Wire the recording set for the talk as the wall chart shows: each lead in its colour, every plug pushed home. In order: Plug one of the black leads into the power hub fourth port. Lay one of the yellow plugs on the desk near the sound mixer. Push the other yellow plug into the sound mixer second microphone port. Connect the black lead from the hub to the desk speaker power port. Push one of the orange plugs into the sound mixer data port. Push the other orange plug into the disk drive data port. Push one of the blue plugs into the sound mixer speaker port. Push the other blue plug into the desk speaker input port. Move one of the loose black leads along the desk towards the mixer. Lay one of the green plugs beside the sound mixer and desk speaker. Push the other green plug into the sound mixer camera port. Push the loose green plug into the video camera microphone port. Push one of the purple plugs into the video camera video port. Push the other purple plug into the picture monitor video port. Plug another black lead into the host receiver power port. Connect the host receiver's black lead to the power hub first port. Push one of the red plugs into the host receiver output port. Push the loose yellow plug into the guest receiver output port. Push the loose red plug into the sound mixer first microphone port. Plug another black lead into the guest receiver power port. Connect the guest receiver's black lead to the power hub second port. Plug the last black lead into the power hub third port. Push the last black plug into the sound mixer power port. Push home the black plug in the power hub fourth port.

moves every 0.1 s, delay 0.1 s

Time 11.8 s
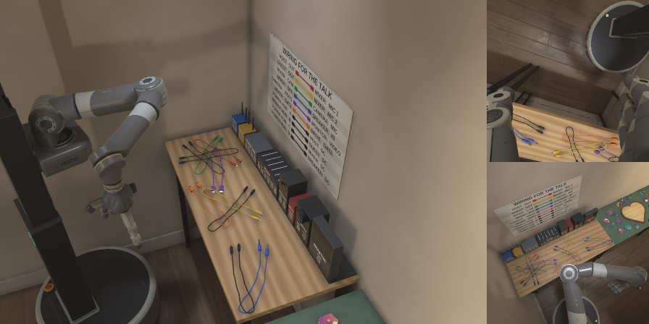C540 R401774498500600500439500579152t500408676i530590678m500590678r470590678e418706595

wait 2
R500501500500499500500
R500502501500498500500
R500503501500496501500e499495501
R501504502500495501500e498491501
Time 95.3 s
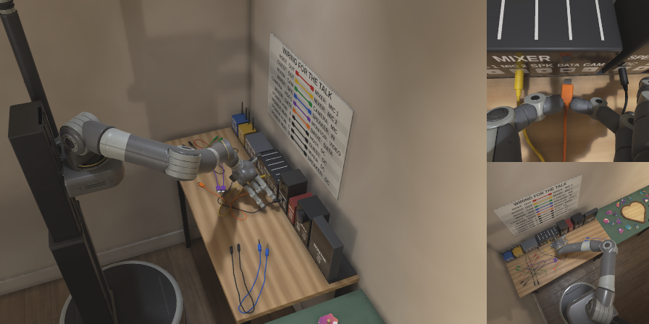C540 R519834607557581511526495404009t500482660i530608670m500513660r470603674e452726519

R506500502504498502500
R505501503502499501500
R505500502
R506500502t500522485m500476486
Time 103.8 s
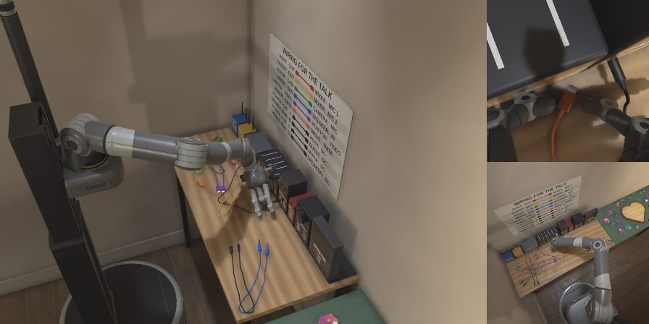C540 R526843601542590490495492400032t500471657i530625657m500527660r470622660e457728535

Rt500507500m500495500r500503497
hold
Rm500495500
Rm500495500
Rm500495500
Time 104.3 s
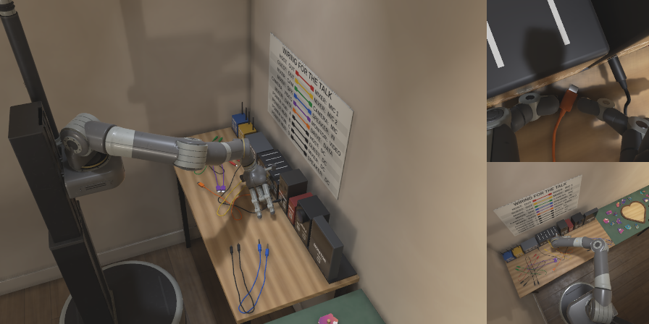C540 R526843601542590490495492400021t500477657i530625657m500522660r470621660e457728535

Rt500502501m500495500
Rt500503500m500495500
Rt500504500m500495500
Rt500502499i500499501m500496498r500503497
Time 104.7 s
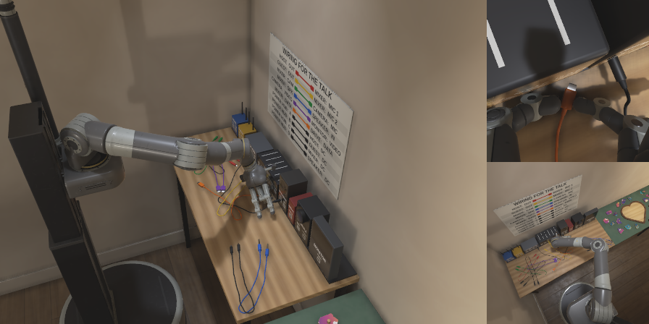C540 R526843601542590490495492400015t500479658i530625657m500517660r470621660e457728535

Rt500507496i500496504m500486492r500500499
Rt500513492i500493506m500477485r500497503
Rt500511494i500492506m500482489r500493505
Rt500511493i500492506m500482489r500492506
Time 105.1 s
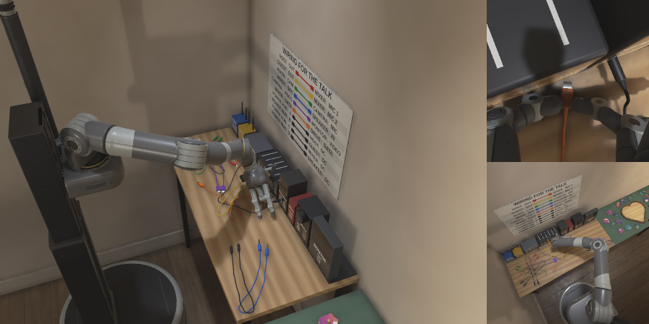C540 R526843601542590490495491401010t500480657i530620661m500514659r470619662e457728535

Rt500513492i500492506m500480487r500492506
Rt500514491i500492505m500478485r500492506
Ri500492505
Rt500517491i500492505m500475485r500492506
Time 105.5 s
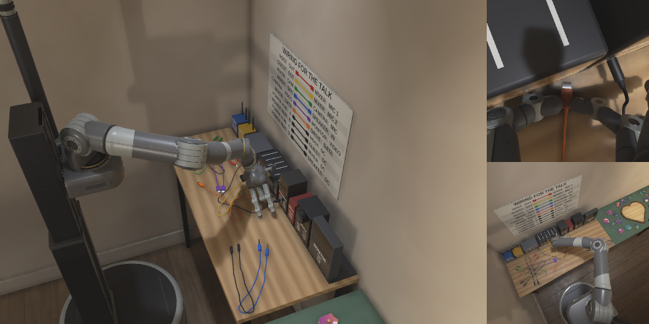C540 R526843601542590489495491401010t500481657i530611667m500514659r470616664e457728535

R498496501501499500500i500492505
R493487500502498500500t500517490i500492505
R482484497502496499500i500491504r500494504
R467489493501494499500t500515490i500493503m500477485e493487475
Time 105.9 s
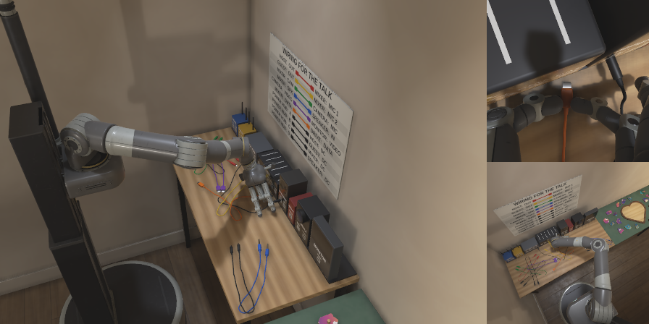C540 R524841601541590490496491400009t500481658i530602673m500514660r470610669e457726534

R464502494500494500500t500514492i500495502m500479487e494497480
R477513497500496501500t500515490m500477485r500498501
R490516499500498501500t500508496i500499500m500488494r500499501
Rt500500499i500501499m500499500r500501500
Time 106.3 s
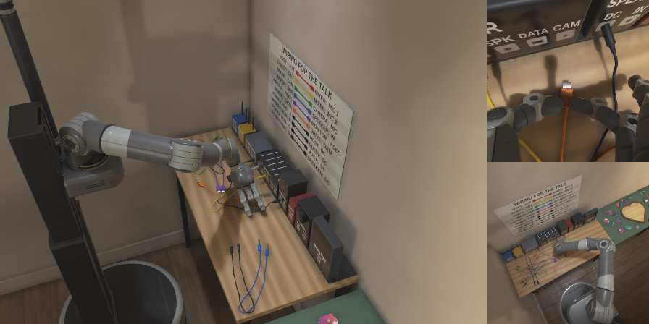C540 R511841599543590494505492400009t500481658i530594676m500514660r470608670e455724526

Rt500498500m500501500
Rt500497500m500503500
Rt500497500i500501500m500504500
Rr500498501
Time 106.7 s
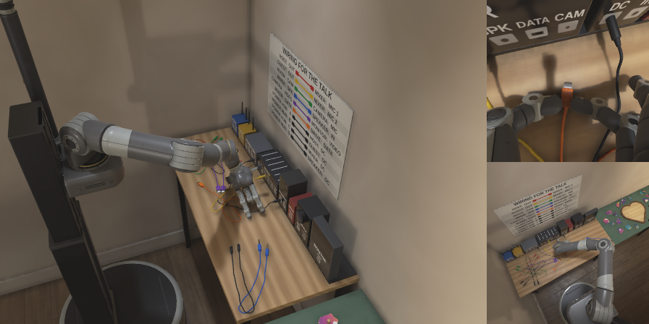C540 R511842599542590493505490401012t500480658i530595675m500514660r470609670e455724527

hold
Rr500497502
R499503500501500494500r500496502
R495504500500501484500e499513498
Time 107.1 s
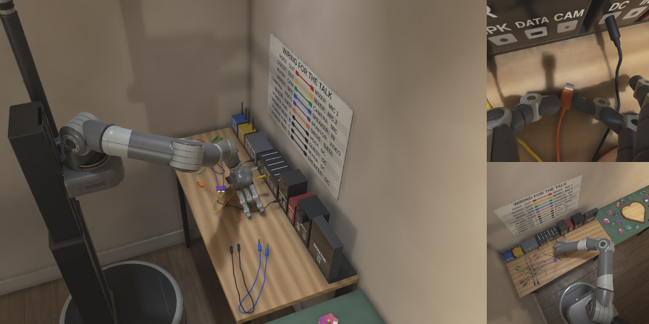C540 R511842599542590493505490401016t500478658i530596675m500517660r470607671e455723527

R493504501500501477500e499522499
R492504502500501475500r500496502e500527504
R493504503501501480500r500496502e499527503
R495504503503501490500r500496502e498518499
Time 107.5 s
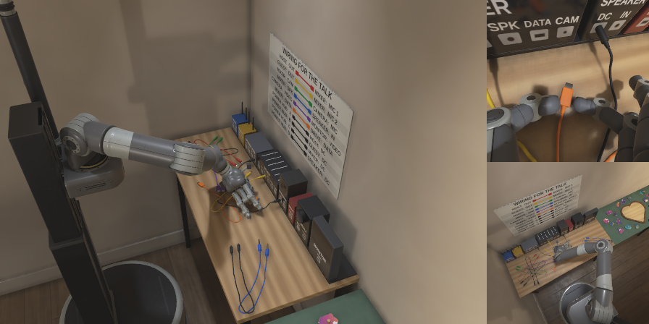C540 R509841599569571489501484401017t500477658i530596675m500517660r470605672e455732529

Rr500496501e499507499
Rr500497501
Rt500501500r500497501
Rr500497500
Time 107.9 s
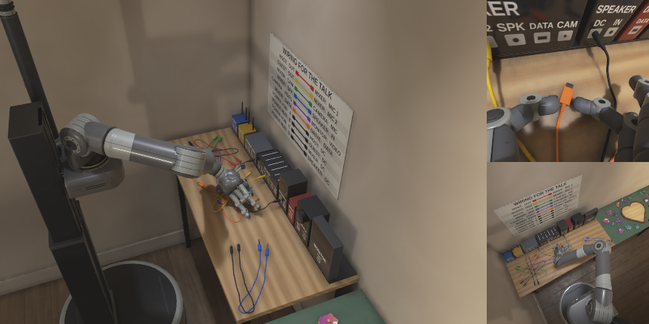C540 R509841599573567489500483401017t500477658i530596675m500517660r470605672e456733530

R499504502504506500500
R499504503504514500500r500501497
R499505503503519499500r500501497e501522516
R499506503503521499500r500501498
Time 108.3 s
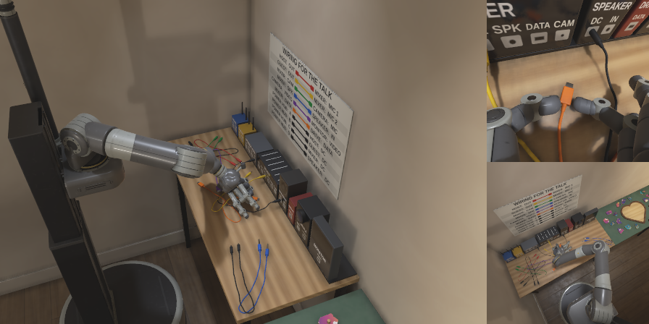C540 R509841599572567483491484402016t500478658i530596675m500517660r470607669e456735533

R499505502503517500500t500504500i500529481m500495500r500516488
Rt500505500r500514491
R499503500502503499500t500505500m500495500
R500502499t500502499i500507495m500495497r500502499
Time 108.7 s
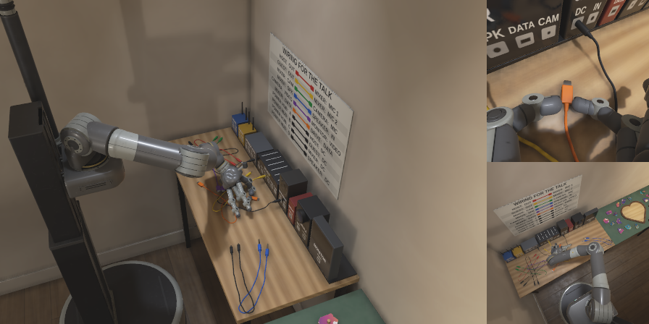C540 R509843600567568469471485405011t500481658i530617663m500515661r470622658e457741539

Rt500503498i500499501m500493496r500496503
Ri500495504
Ri500495504r500495504
Ri500496503r500495504
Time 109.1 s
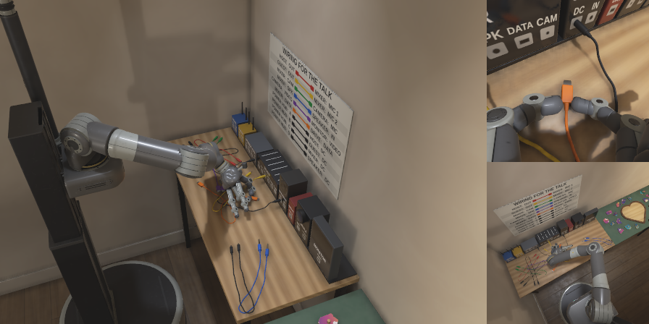C540 R508843600567567469470487406011t500481658i530622659m500515660r470622659e456741539

hold
R500500500
R501490500i500498502r500496504
R502478501500499500500t500504498i500497502m500493497r500495504
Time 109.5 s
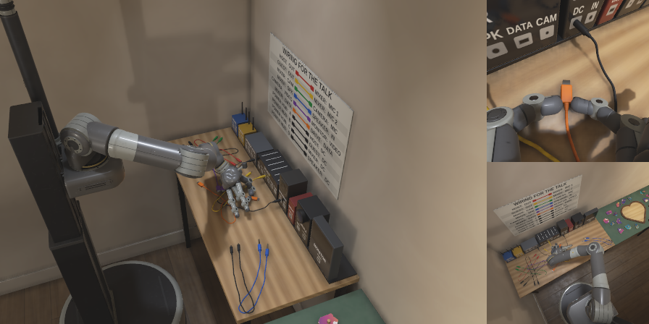C540 R508842600567568469470486406010t500481658i530618662m500514660r470620661e456741539

R503471502501490500500e499478480
R504471503502481499500t500505498i500496503m500492496e495475467
R505479502502478499500t500506497i500495503m500491495r500495503e493475467
R506489504502478500500i500495504m500490495r500494504e492479471
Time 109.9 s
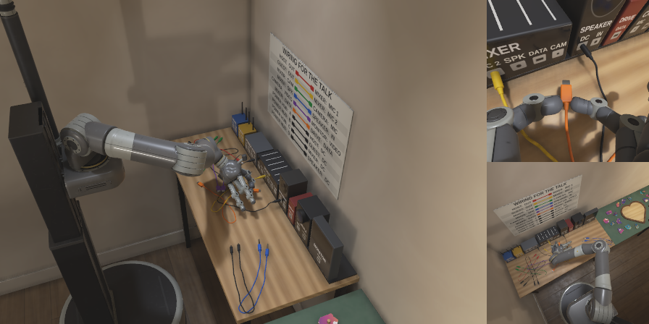C540 R510830601572567483488488401010t500481658i530614665m500514660r470615664e456732531

R507497505502479500500t500507496i500496503m500489494e491485473
R508500504502481500500m500488494e492487477
R510503504502483501500t500508496m500488493e494491483
R512507505502486501500m500487493e496496489
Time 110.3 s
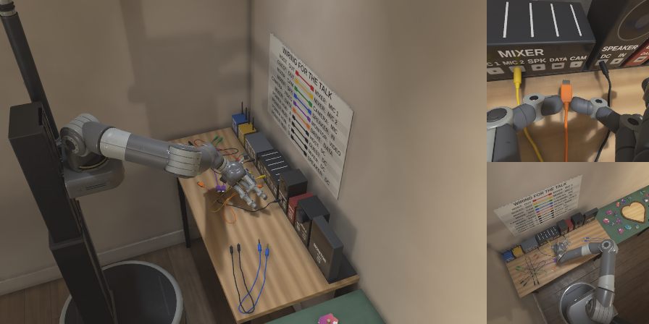C540 R513829604573568506518490402010t500481658i530610668m500513660r470610668e453724521

R514510506502490500500t500509495i500499501m500486492r500499501
R514512505501495500500
R509508503t500510495i500498501m500485491r500498501
hold
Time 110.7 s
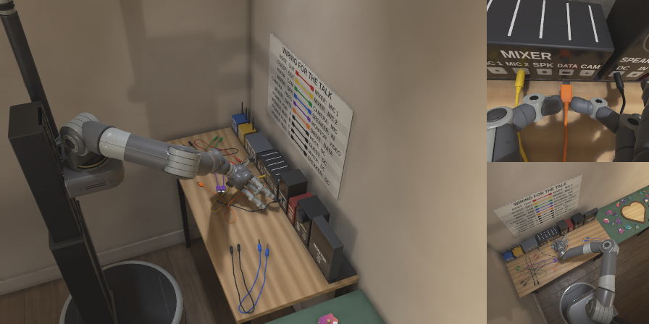C540 R519833606572568516529492405009t500481658i530609669m500513660r470609669e452724519

Rt500511494i500498501m500483490r500497501
Rt500510494i500495503m500484491r500495503
R501500500500499500500t500508496i500492504m500487493r500493504
R504501500502498500500t500508495i500492504r500493504
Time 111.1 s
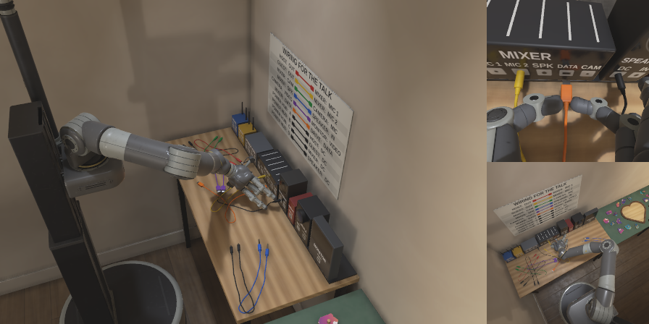C540 R519833606572568516529492405009t500481658i530605671m500513660r470604671e452725520

R508502500503497501500i500493503r500493504
R507502501502497501500t500509495i500495503m500486492r500494503
R506500502t500510495m500485492
R506499502t500511494i500498501m500482490
